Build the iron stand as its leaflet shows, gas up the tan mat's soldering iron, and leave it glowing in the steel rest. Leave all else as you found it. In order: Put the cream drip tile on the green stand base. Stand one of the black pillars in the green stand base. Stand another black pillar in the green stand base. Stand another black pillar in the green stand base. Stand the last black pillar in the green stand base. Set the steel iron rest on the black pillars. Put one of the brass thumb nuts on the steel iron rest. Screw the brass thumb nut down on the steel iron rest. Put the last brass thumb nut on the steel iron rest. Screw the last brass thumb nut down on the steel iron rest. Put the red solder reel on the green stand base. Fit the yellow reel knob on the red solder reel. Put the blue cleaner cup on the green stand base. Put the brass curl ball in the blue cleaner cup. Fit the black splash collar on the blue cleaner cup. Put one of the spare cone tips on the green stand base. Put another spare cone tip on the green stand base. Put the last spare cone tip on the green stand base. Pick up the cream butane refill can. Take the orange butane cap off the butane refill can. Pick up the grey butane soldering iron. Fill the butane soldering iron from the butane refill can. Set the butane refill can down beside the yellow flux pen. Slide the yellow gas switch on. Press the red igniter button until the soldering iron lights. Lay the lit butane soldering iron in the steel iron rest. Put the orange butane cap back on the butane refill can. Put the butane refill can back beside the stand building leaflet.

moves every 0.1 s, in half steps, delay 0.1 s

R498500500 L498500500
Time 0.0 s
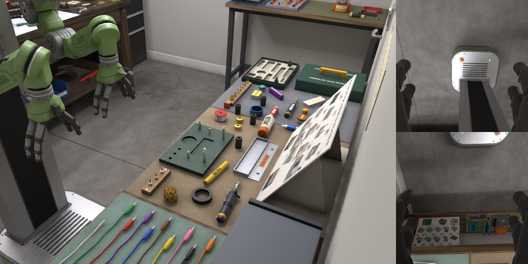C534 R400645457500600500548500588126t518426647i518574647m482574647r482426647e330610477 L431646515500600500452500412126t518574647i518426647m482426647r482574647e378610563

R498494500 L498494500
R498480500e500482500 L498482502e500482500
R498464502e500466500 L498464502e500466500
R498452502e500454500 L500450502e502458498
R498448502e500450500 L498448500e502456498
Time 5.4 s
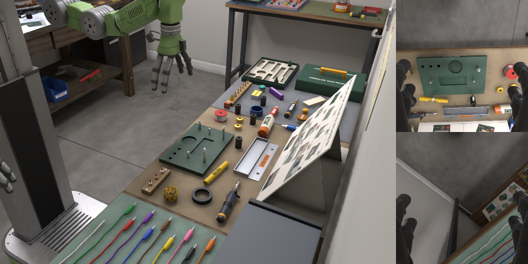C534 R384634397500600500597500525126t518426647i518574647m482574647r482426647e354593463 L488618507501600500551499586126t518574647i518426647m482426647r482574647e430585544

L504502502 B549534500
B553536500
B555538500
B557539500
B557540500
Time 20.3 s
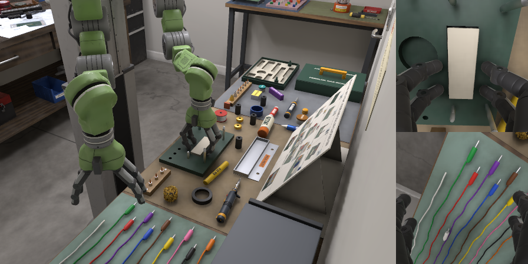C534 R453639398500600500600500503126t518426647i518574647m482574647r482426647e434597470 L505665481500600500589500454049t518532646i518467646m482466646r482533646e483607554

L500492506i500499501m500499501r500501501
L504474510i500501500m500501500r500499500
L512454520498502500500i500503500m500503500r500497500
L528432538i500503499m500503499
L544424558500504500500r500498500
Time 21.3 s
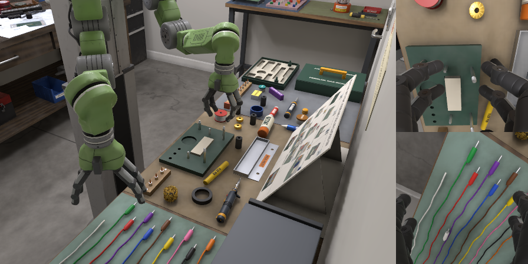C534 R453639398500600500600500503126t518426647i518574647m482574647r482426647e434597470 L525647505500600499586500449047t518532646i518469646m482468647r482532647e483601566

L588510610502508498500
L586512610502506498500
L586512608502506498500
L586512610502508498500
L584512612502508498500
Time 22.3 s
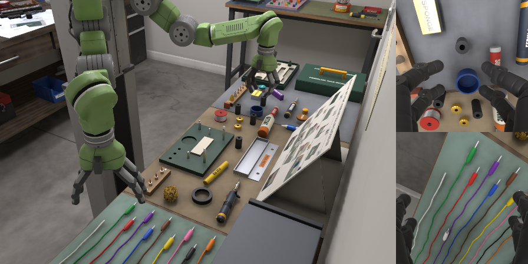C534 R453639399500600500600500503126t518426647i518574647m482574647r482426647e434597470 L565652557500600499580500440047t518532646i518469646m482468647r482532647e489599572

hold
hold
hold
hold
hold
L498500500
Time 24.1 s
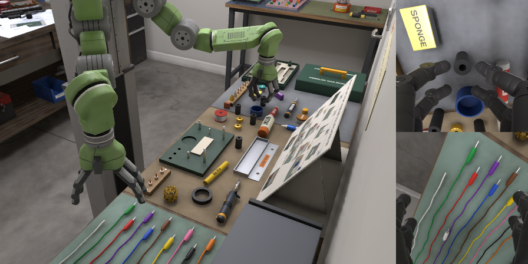C534 R453639398500600500600500503126t518426647i518574647m482574647r482426647e434597470 L566663558500600500579500439033t518525646i518476646m482477646r482522646e490603572

hold
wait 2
Lt500497500i500503500m500503500r500497500
Lt500495500i500508500m500505500r500495500
Lt500495500i500510500m500505500r500495500
Lt500495500i500505500m500505500r500495500
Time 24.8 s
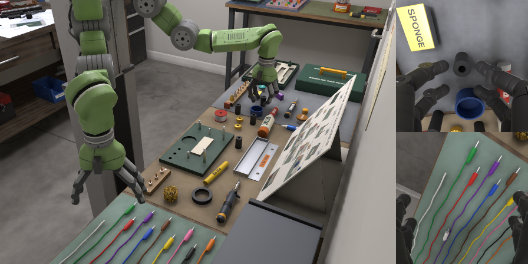C534 R453639398500600500600500503126t518426647i518574647m482574647r482426647e434597470 L566664558500600500579500439028t518523647i518478647m482477647r482523647e490604572

Lt500495500i500504500m500505500r500495500
Lt500497500i500501500m500502500r500498500
Lt500495499i500508498m500507498r500493498
Lt500490496i500517494m500515494r500485494
Lt500484493i500524489m500522490r500478490
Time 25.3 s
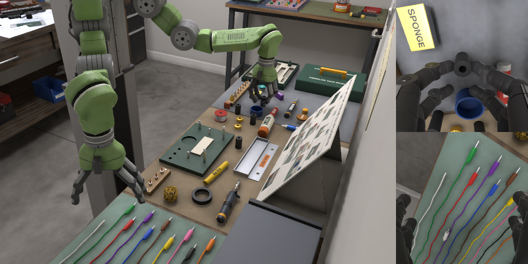C534 R453639398500600500600500503126t518426647i518574647m482574647r482426647e434597470 L566664558500600500579500439017t518517647i518484646m482484646r482516646e490604572

Lt500484493
Li500522491m500510496r500490496
L496488496t500486494i500520491m500508497r500492497
L490476488500502500500t500487495i500519493m500507498r500493498
L476460466500508500500t500488495i500517493m500505498r500495498
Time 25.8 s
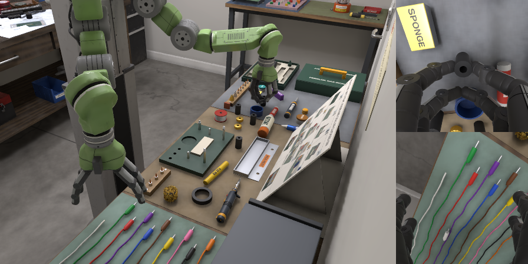C534 R453639398500600500600500503126t518426647i518574647m482574647r482426647e434597470 L566663558500600500579500439015t518516646i518486646m482494642r482506642e490603572

L460452444500514500500t500490496i500514494m500503499r500497499
L440456424498520500500t500492497i500512496m500501500r500499500
L422466412498522502500t500494498i500510497m500498501r500502501
L408478408500524502500i500508497m500497501r500503501
L402488408500524502500t500495498i500507497m500497501r500503501
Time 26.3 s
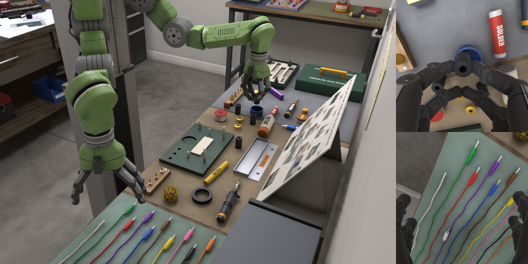C534 R453639398500600500600500503126t518426647i518574647m482574647r482426647e434597470 L552652540500600500569500428016t518517646i518485647m482493643r482507643e481600572

L400492410498524502500t500496499i500506498m500496501r500504501
L400490410498524502500
L400490410498524502500t500493498i500510497m500501500r500499500
L402490410498524502500t500491496i500512495m500505498r500495498
L406494414498524502500t500491497i500513495m500506498r500494498
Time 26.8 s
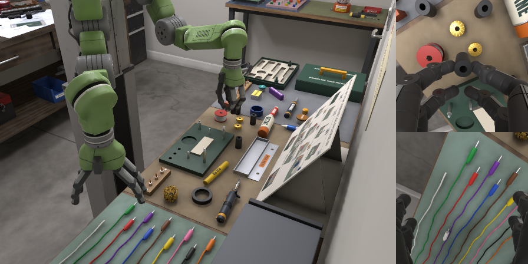C534 R453639398500600500600500503126t518426647i518574647m482574647r482426647e434597470 L526649516501600501552500414016t518517647i518485647m482490644r482510644e478600574

L414496424498522502500t500493497i500511496m500503499r500497499
L436502444500516502500t500494498i500510496m500499500r500501500
L458508464498510502500t500495498i500508497m500497501r500503501
L480510484498504502500t500496499i500507498m500496502r500504502
L494510498m500497501
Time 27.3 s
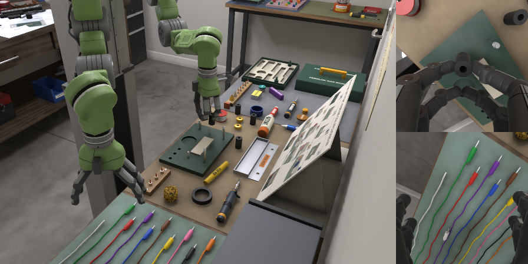C534 R453639398500600500600500503126t518426647i518574647m482574647r482426647e434597470 L510649501501600501539501408016t518517646i518485646m482492643r482508643e479601570

Lt500493498i500510497m500502500r500498500
Lt500493498i500509497m500502499r500498499
Lt500495498i500507497m500501500r500500499
L498500502t500496499i500506498m500497501r500503501
Lt500497499i500504499m500495502r500505502
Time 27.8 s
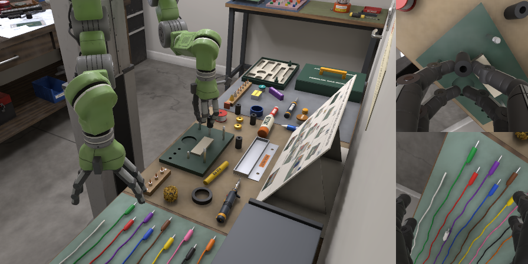C534 R453639398500600500600500503126t518426647i518574647m482574647r482426647e434597470 L509651500500600500538500408016t518517647i518485647m482491644r482509644e479602570

L498500502
L498502504500500498500t500498499i500503499m500497501r500503501
L498504506m500498500
L496506506m500498500r500502500
L498510504t500495499i500506498m500502499r500498499
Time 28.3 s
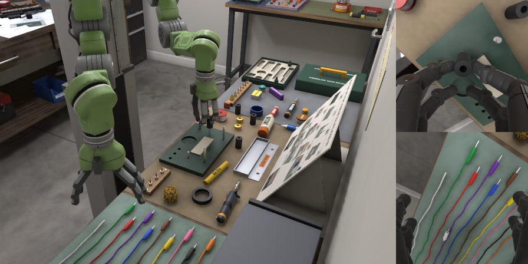C534 R453639398500600500600500503126t518426647i518574647m482574647r482426647e434597470 L509652500501600501538500408017t518518647i518484647m482486646r482514646e479602570

L498516502t500492497i500511495m500507497r500493497
L500524502500500498500t500488495i500516493m500512495r500488495
L500530502t500490496i500515494m500509497r500491497
L498526502t500491497i500513495m500503499r500496499
L498520502t500493497i500512496m500500501r500500501
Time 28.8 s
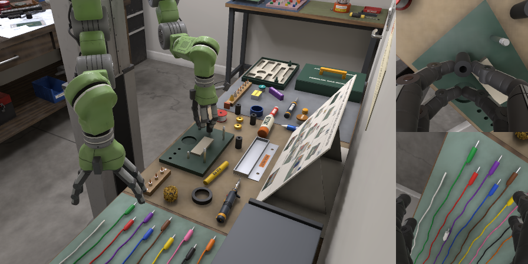C534 R453639398500600500600500503126t518426647i518574647m482574647r482426647e434597470 L509658501501600501538500408015t518516646i518485646m482493643r482507643e479605571

L498510502498500500500t500494498i500509497m500498501r500502501
Lt500496499i500507498m500496502r500504502
Li500506498m500495501r500505501
Lt500497499i500505498m500495501r500505501
L500500502t500498499i500503499m500498501r500502501
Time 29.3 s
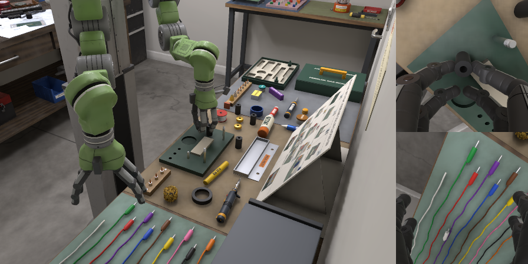C534 R453639398500600500600500503126t518426647i518574647m482574647r482426647e434597470 L508660501501600500538500408017t518517647i518485647m482489645r482511645e478605571

Lt500499500i500501500m500501500r500499500
Lt500501500i500499500
Lt500501500i500499500m500501499r500499499
Lt500502500i500498500m500499500r500501500
Lt500503500i500498500m500498500r500502500
Lt500505500i500494500m500492501r500508501
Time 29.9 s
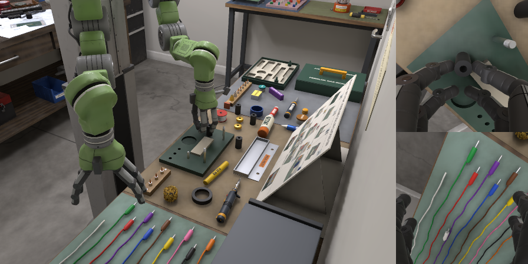C534 R453639398500600500600500503126t518426647i518574647m482574647r482426647e434597470 L509660501501600500538500408021t518520647i518483647m482489645r482511645e478605571

Lt500507499i500492499m500488501r500512501
Lt500504499m500489501r500511501
Lt500502500i500496500m500492501r500508501
hold
hold
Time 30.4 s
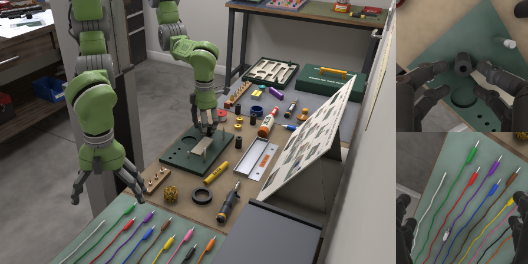C534 R453639398500600500600500503126t518426647i518574647m482574647r482426647e434597470 L509660500501600500538500408036t518526647i518474647m482475646r482525646e478605571

L498498504
L498496504r500501500
L500492504
L502482506500498500500m500499500
L508472512500492500500
L522466530500474500500
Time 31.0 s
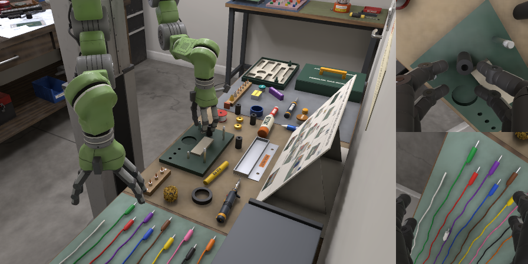C534 R453639398500600500600500503126t518426647i518574647m482574647r482426647e434597470 L509656502501600500540499409036t518526647i518474647m482474646r482526646e478604572

L540468552500456500500
L558478576500436500500
L572492594500422502500
L580500602500414502500
L580502602500412500500
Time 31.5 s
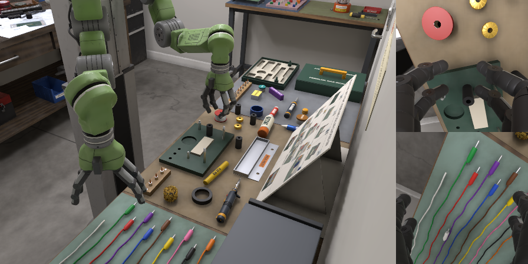C534 R453639398500600500600500503126t518426647i518574647m482574647r482426647e434597470 L525652521500600499584500446036t518526647i518474647m482474646r482526646e475604577

L578504596502416498500
L570502586502424498500
L552502566502444500500
L534502546502462500500
L518502524502480498500
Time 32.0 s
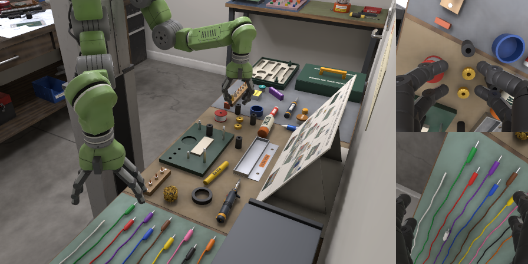C534 R453639398500600500600500503126t518426647i518574647m482574647r482426647e434597470 L541653540499600500600501501036t518526647i518474647m482474646r482526646e474605576

hold
hold
L498498502
L498500502
L498506502
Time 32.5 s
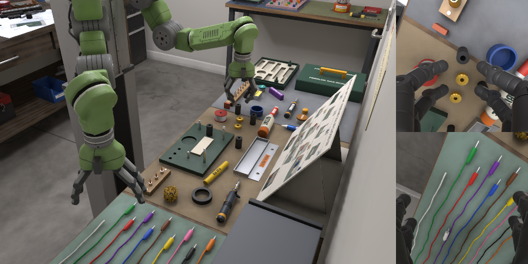C534 R453639398500600500600500503126t518426647i518574647m482574647r482426647e434597470 L542653541500600500600500504036t518526647i518474647m482474646r482526646e474605576

L498516502
L500526502
L500534500
L500536500
L500534502498500500500
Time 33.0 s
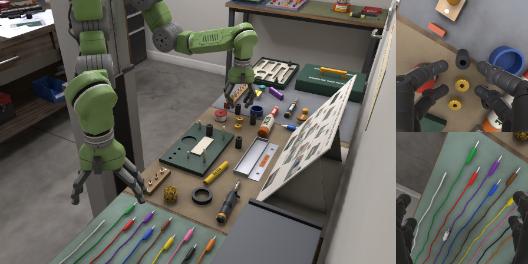C534 R453639398500600500600500503126t518426647i518574647m482574647r482426647e434597470 L542660541500600500600500504036t518526647i518474647m482474646r482526646e474608576

L500526502
L498516502
L498506502500500500500
hold
hold
